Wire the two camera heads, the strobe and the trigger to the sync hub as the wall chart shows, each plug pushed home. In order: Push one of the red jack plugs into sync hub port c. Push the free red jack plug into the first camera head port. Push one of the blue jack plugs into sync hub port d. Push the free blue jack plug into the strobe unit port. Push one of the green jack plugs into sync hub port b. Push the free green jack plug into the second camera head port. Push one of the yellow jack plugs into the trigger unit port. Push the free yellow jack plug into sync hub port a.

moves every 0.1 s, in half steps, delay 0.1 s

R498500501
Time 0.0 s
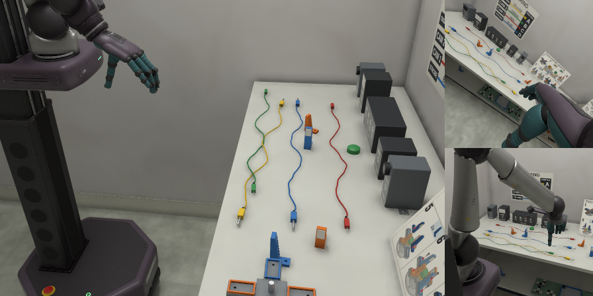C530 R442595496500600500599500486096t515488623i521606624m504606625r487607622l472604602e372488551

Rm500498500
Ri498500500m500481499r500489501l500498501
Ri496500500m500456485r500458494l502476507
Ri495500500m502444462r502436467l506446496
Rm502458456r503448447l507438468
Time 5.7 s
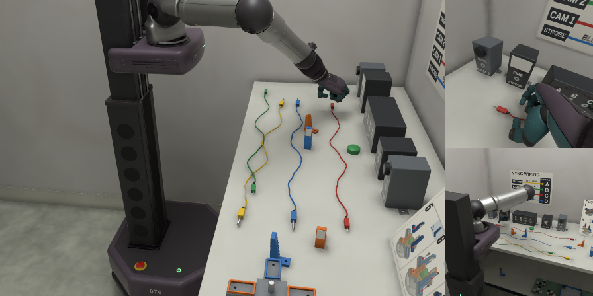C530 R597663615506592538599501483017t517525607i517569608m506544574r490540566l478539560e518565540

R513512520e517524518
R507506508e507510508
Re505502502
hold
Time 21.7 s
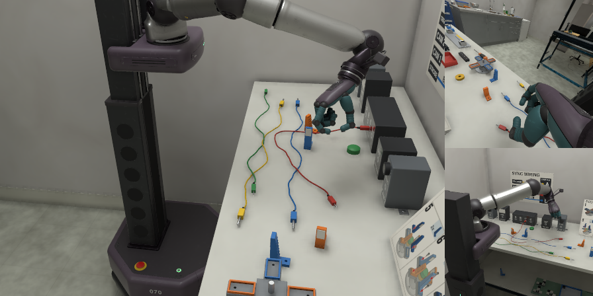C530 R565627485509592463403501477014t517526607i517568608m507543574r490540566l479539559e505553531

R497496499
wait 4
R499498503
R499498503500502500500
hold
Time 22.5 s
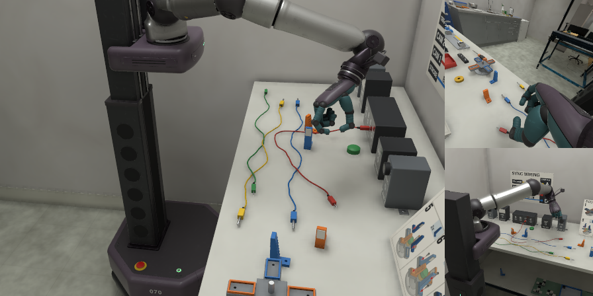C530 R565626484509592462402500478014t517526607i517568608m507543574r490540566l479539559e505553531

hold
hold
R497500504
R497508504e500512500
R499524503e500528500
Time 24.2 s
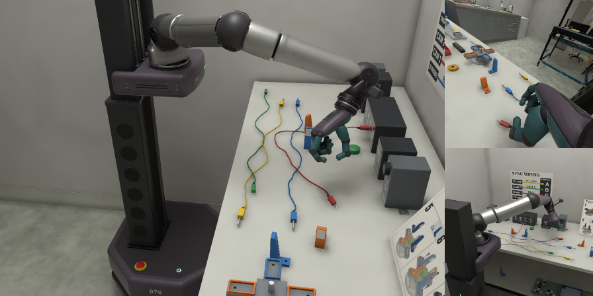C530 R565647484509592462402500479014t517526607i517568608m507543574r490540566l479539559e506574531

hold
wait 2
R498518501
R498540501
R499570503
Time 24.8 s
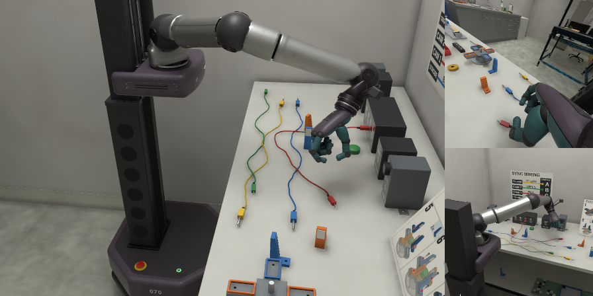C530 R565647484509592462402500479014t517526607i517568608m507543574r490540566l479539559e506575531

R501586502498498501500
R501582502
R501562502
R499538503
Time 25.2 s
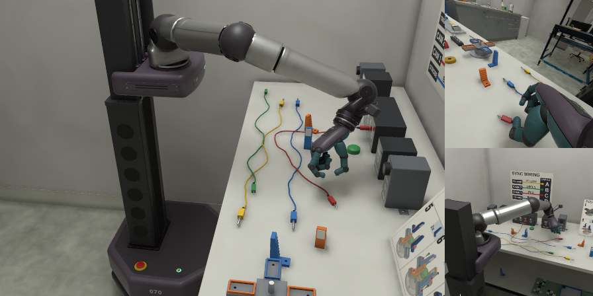C530 R565660484508592462402500478014t517526607i517568608m507543574r490540566l479539559e508582531

R498520501499500498500
R498508501
hold
hold
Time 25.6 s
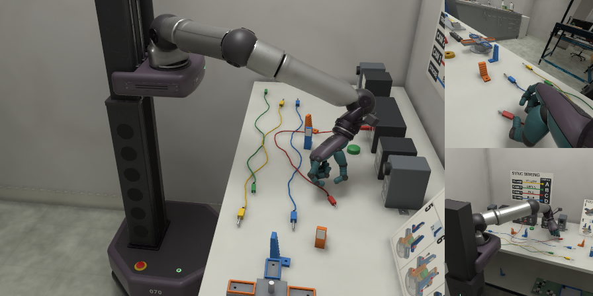C530 R566665484509592462402500478014t517526607i517568608m507543574r490540566l479539559e509585531

hold
hold
R501510493
R502520483
R504534478501498502500
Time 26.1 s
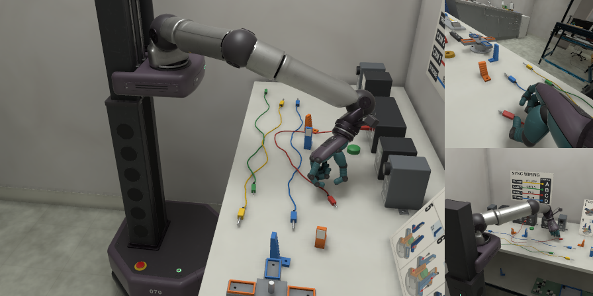C530 R566666483509592462402500478014t517526607i517568608m507543574r490540566l479539559e509586531

R503540480
R502540487
R501536493t500505500i500495500
R499524498
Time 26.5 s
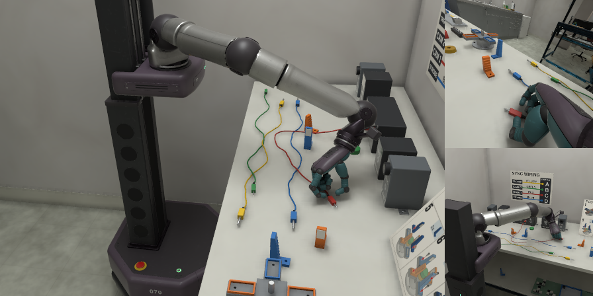C530 R566673480508592462403500477014t517526607i517567608m507543574r490540566l479539559e511592533

R498514501i501495500
Ri501495500
Ri501495500
Rt500502500i500495500
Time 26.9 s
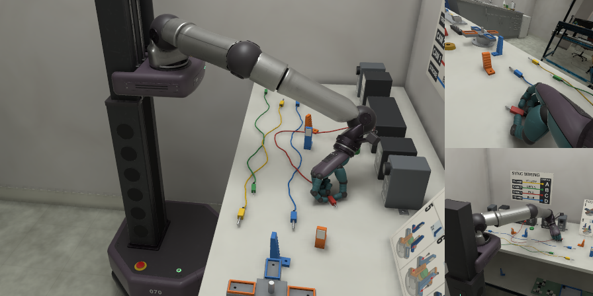C530 R566676480508592462403500477006t517531607i518561608m507543574r490540566l479539559e512594534

Rt500503500i500495500
Rt500504500i500495500
Rt501502498i501497498
Rt502508495i502492494m500500498r500501498l500500498
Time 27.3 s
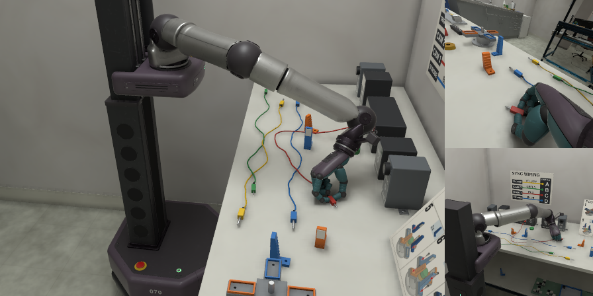C530 R566676480509592462403500477002t517533607i518557609m507543574r490540566l479539559e512594534

Rt502515491i503486490m500500497r500500497
Rt502516491i503485490m500500497l501500497
Rt502518490i503483489m500500497r500500497
R499484503m500500497r500500497l501501498
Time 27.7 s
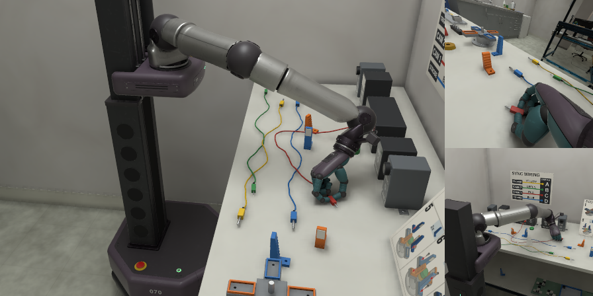C530 R566676480509592462403500477001t518534606i519557608m507544571r490540563l479539557e512594534

R499458507m500500497l500500498
R499426519501496497500m500500497r500500497l500500498
R498398535502492495500
R499382553502488495500m500500497r500501497l500501498
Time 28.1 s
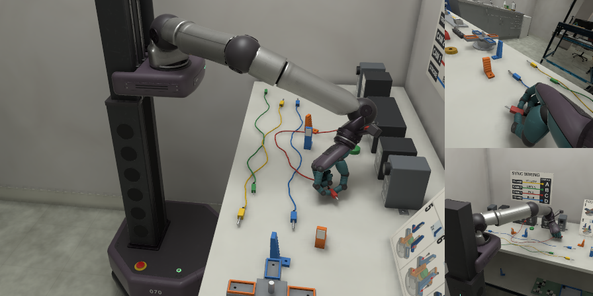C530 R567668481510592462403500476001t518534606i519556608m507544567r490540560l479539554e511590533

R500376568502486495500
R501380581503484494500m500500497r500501498l500501498
R502386592503484494500
R503392598503482494500
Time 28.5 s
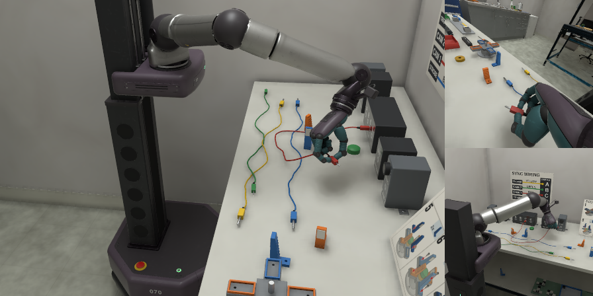C530 R567649492516592464405504468001t518534606i519556608m507544564r490541557l479541552e504572530

R503396603503482494500m500501499r499501499l500501499e467422511
R503400607505480493500
R503406610505480493500
R504408612505480493500r500502499
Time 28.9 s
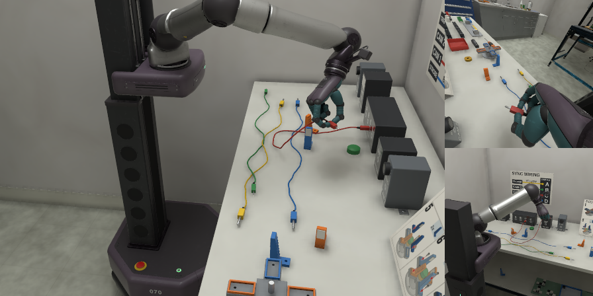C530 R569632509524592468410509458002t518534606i519556608m507545563r490542556l478542551e498558532

R507410614505480493500
R510412615507478492500
R513414616507478492500e491432546
R517416616507478492500e496436552
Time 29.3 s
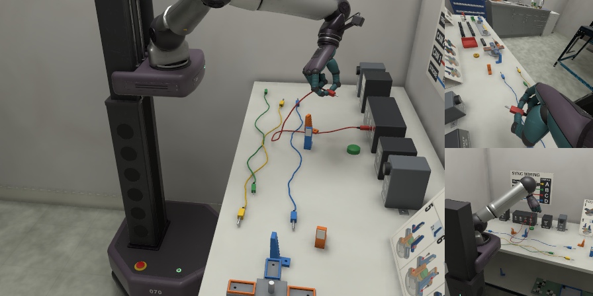C530 R570617528531591474416514448002t518534606i519556608m507545563r490543556l478542551e494547536

R524418616507478492500
R533422616507476492500
R541426614507476492500
R554434609508476493500
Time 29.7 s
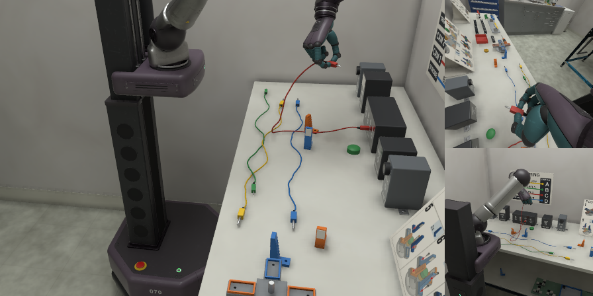C530 R575604548539590482424520438002t518534606i519556608m507545563r490543556l478542551e494538544

R570444605508478493500
R584462600508476493500
R593484600507476492500
R591506601507476492500
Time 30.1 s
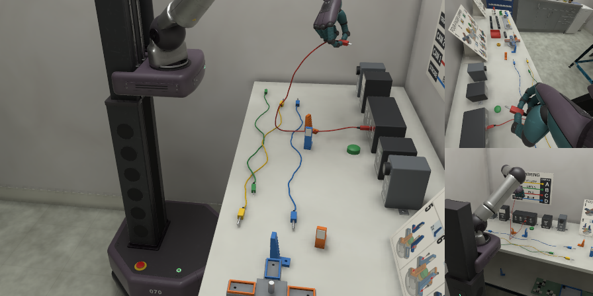C530 R587595566543590492434526430002t518534606i519556608m507545563r490543556l478542551e502536552

R580524607509476491500
R567542612510476493500e568544541
R555554614510476493500
R542562616510478493500
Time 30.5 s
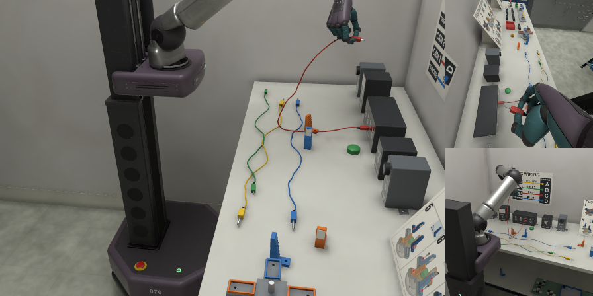C530 R601600584547588502445531423002t518534606i519556608m507545563r490543556l478542551e513542560

R536568617508478493500
R529574616508478493500
R523578615508478493500
R518580613509478495500
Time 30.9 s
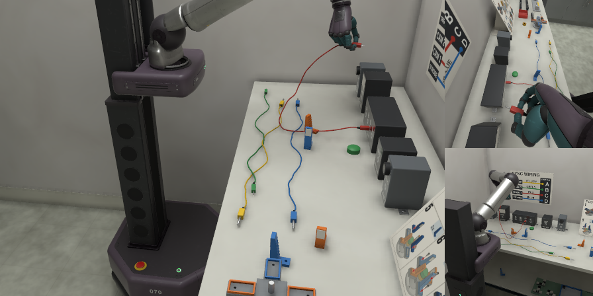C530 R608611603549586512456537418002t518534606i519556608m507545563r490543556l478542551e522549567

R513580613509478495500
R513582613509478495500
R513586611509480495500
R513588609509482495500
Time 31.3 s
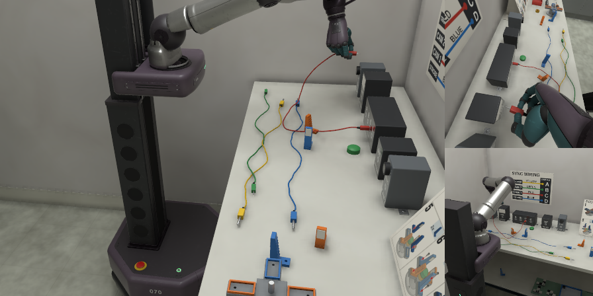C530 R611625623550584522468542415002t518534606i519556608m507545563r490543556l478542551e529556574

R511592605509482495500e537566552
R514596602509482495500
R515602594507482496500
R515608587508484498500
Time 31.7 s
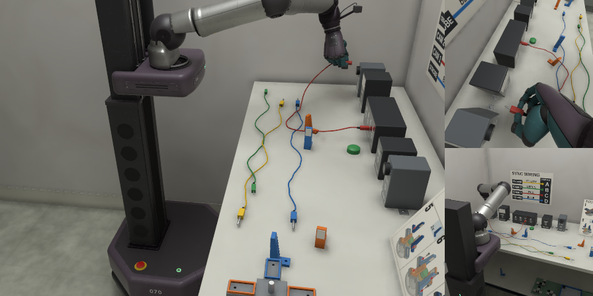C530 R613641641548582531477546414002t518534606i519556608m507545563r490543556l478542551e536567583

R517614577508484498500
R516606559505488497500
R511590537
R508562519
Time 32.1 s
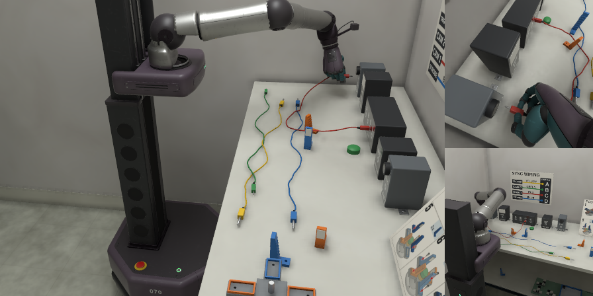C530 R617659654546580538485549414002t518534606i519556608m507545563r490543556l478542551e540579593

R504536507502498499500
R501518502
hold
hold
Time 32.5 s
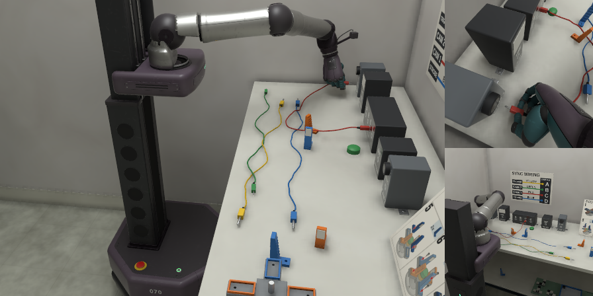C530 R618666655546580539486550414002t518534606i519556608m507545563r490543556l478542551e541584597

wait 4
R498498496
R497498495
hold
hold
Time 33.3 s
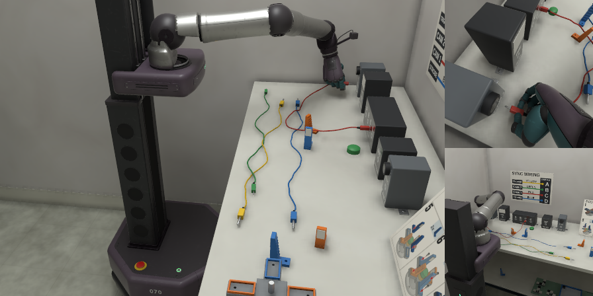C530 R618666655546580539486550414002t518534606i519556608m507545563r490543556l478542551e541585597

hold
R509496495500502500500
R519496494
R526496493500504500500t502517490i504482487
R526498493
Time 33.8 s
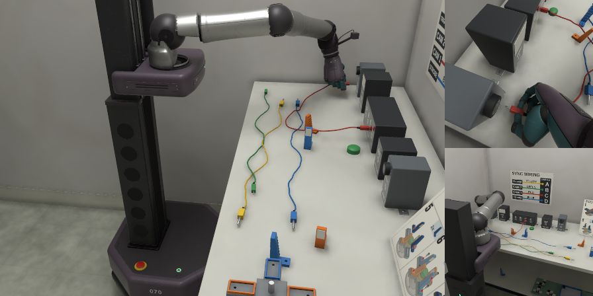C530 R619666655546580538485550414002t518534606i519556608m507545563r490543556l478542551e541585597

R523498492
R520496491
R519494494
R520494496
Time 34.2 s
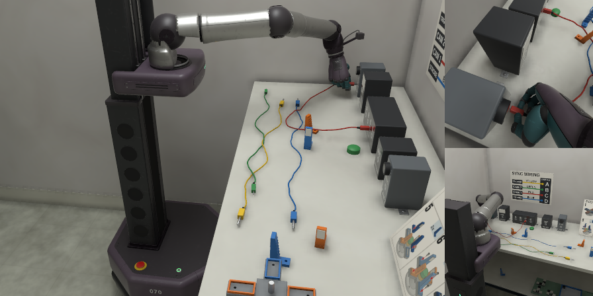C530 R623666654547580538484550415002t517534606i518556608m507545563r490543556l478542551e541587600

R524492494
R526494493
R527494492
R529494491
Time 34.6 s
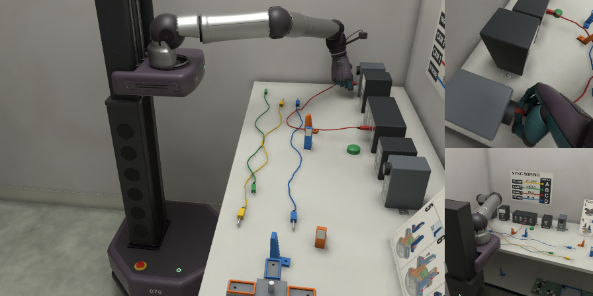C530 R626666654546580538484550415002t516534606i518557608m507545563r490543556l478542551e541588602

R526494493
hold
Rt505517490i504482488
hold
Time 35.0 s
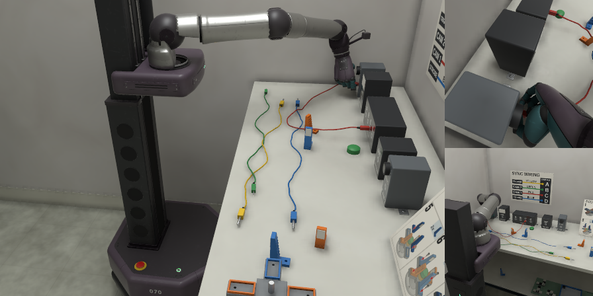C530 R628666653546580538484549415002t515534606i518557608m507545563r490543556l478542551e541590604

hold
hold
R504496498t503509496i502490495
R496500502t500499500i500499500
Rt500498500i500502500
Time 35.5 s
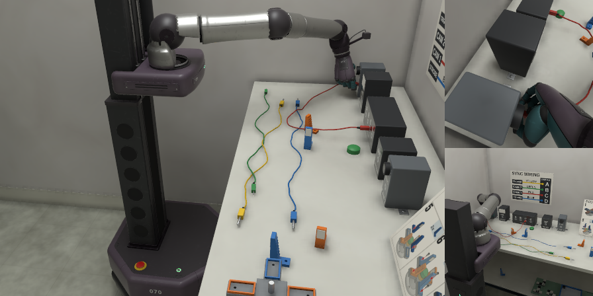C530 R628666653547580538484550415002t514534606i518557609m507545563r490543556l478542551e541590604

R496500502t500495502i500504500
Rt500495501i499505500
R493494499t500497500
R483480493t501500499i499504499m500499505r500498504l500499504
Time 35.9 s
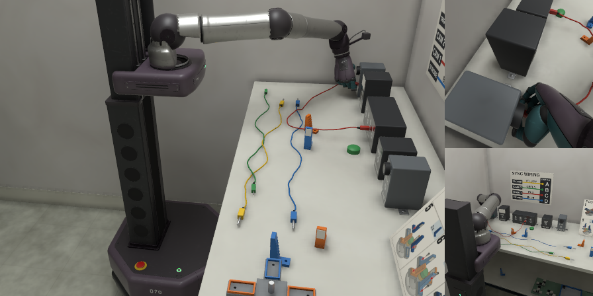C530 R628666654547580538484550415009t514529607i518561609m507545563r490543556l478542551e541590604

R471466488500498500500t502497499i499506499m500498507l500499503
R457460484496488502500t502495500i499506499m500498508r500498507l501498506
R445462482493476504500t502496500m499500506l500499503
R438472481490466503500m499501504l500500503
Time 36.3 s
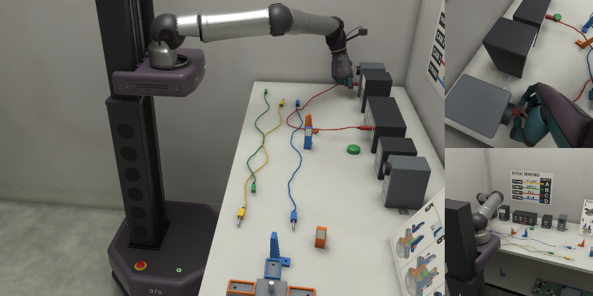C530 R624661652545580539487549414015t516526606i517568608m507542570r490541561l478540556e541585599

R432480480488460502500i500501500m500501503r500500502l500500502
R431490483485456501500r500500502
R432496484485456501500m500500501r500500502
R435500485486456499500l501500501
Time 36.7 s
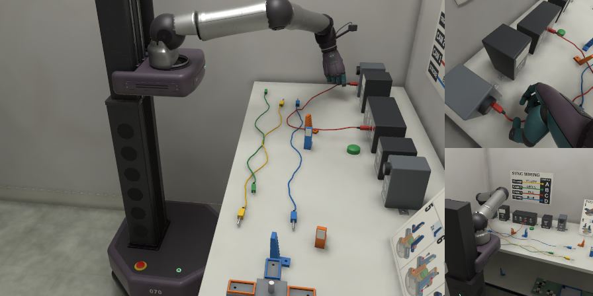C530 R613659650536584542507542410016t517525606i517569608m506543574r490541564l478540558e539577588

R437502484486456499500r500499501
R440502485485454497500e485478456
R441502484486454496500e484478458
R443504483486454496500e484478461
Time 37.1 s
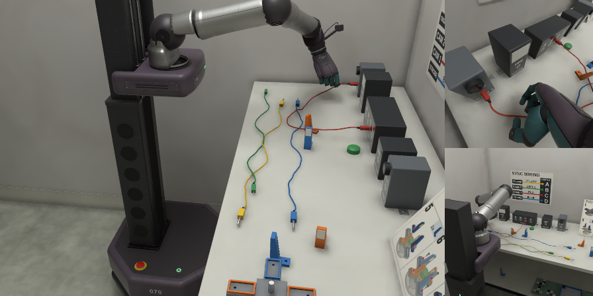C530 R602659647526587542530534411016t517525606i517569608m506543574r490540566l479540559e537572581

R445504482487456493500e483474464
R447504481487456493500e482476462
R447504481486456491500
R448504480488456491500
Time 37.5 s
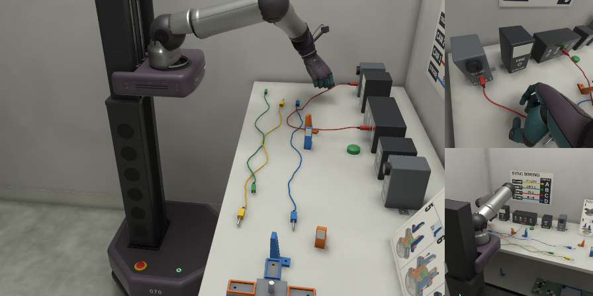C530 R593660644518589541553526420016t517525606i517569608m506543574r490540566l479540559e534568575

R447506481490454490500
R446506477490454490500
R446506475492454489500
R445506473492456489500
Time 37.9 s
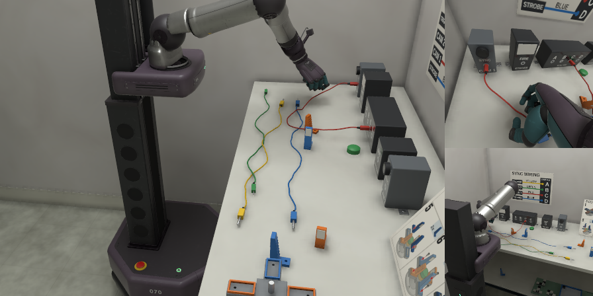C530 R585661641513591539574517435016t517525606i517569608m506543574r490540566l479540559e530563569

R445506470493456488500
R446508468493456488500e469492446
R446510463495456487500
R448512455495456487500
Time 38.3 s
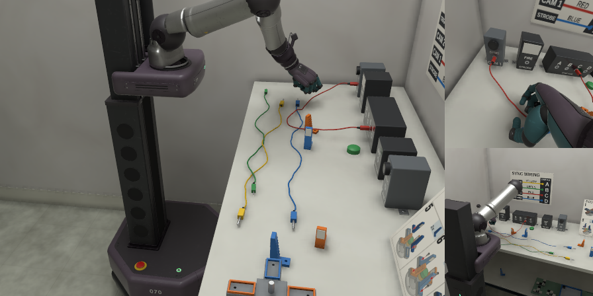C530 R576663636510592538589509455016t517525606i517569608m506543574r490540566l479540559e526560561

R455512450497456486500
R464512451498464488500
R473510458500472491500
R480506472500482496500
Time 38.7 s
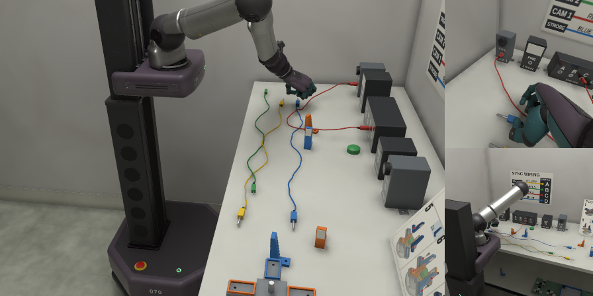C530 R569665629508592538597501477016t517525606i517569608m506543574r490540566l479540559e519560550

R489504483
hold
hold
hold
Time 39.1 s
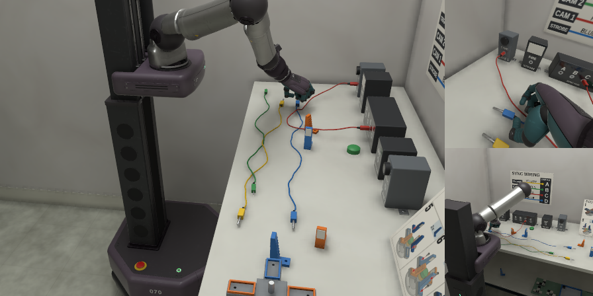C530 R567666626507592538598500483016t517525606i517569608m506543574r490540566l479540559e515561546

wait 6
R501508511
R504518520
R505530527e527544508
R506538524500498500500e527552508
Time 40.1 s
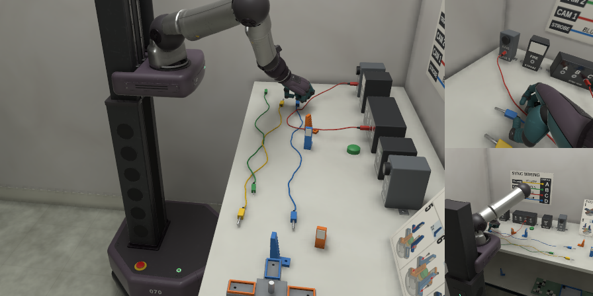C530 R568668628507592538598500483016t517525606i517569608m506543574r490540566l479540559e517562547

R502538517e522550502
R499536507t501505500i501495500e515542499
R498526501e509530500
Ri500495500e504518500
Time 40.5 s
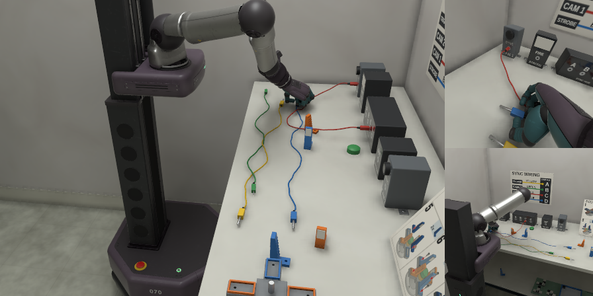C530 R569674630506592538599500484013t517527606i518567608m506543574r490540566l479540559e521570547

Rt500502500i500495500
Ri500495500
Rt500501500i501495500
R500500500t500503500i501495500
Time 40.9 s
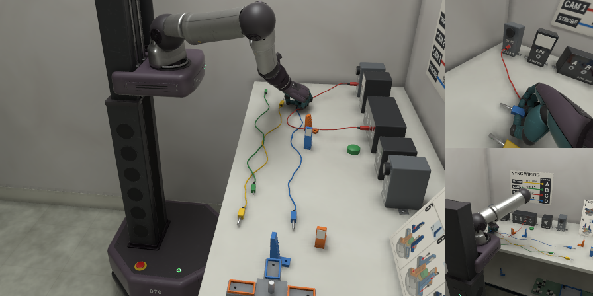C530 R569675630506592538599500483007t518530606i518561608m506543574r490540566l479540559e521572547

Rt500504500i501495500
Rt500501500i500499500
Rt501506497i501493496m500500499r500501499
Rt501514493i502487492m500500497r500500497l500500498
Rt502519490i504483489
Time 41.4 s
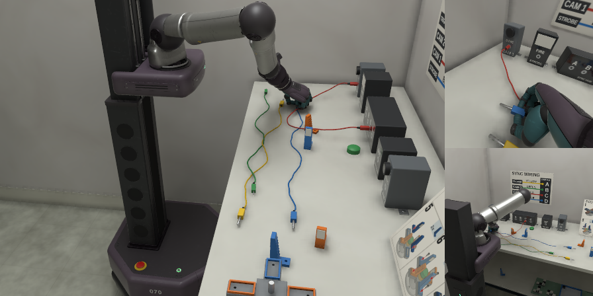C530 R569675630506592538599500484004t518532607i519558608m506543574r490540566l479540559e521572547

Rm500500497r500500497l501500497
R497486499i504482489m500500497r500500497
R497460499500502500500m500500497l501501498
R496426500500510500500m500500497r500500497l500500498
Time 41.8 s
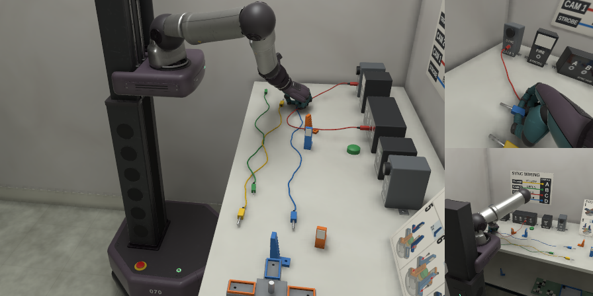C530 R569675630506592538599500484003t518533607i518558608m506543570r490540562l479540556e521572547

R494394501501522502500
R488374504502534504500i504482488m500500497r500501497l500500498e465380537
R483366507501540506500e458376545
R481376499502542508500m500500497r500501498l500501498
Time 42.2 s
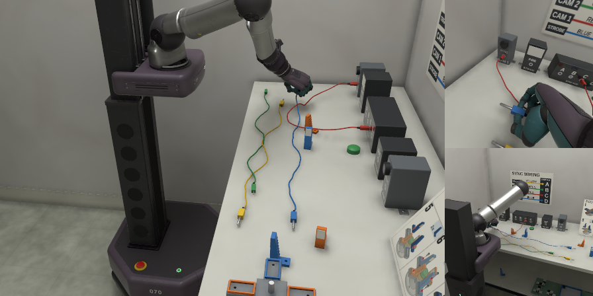C530 R569660630510592538596501473003t518533607i518558609m506543567r490540559l479540554e517557551

R487392480502542508500
R500416454504542507500
R516438428504544507500m500501499r499501499l500501499e443446495
R528458410504546507500
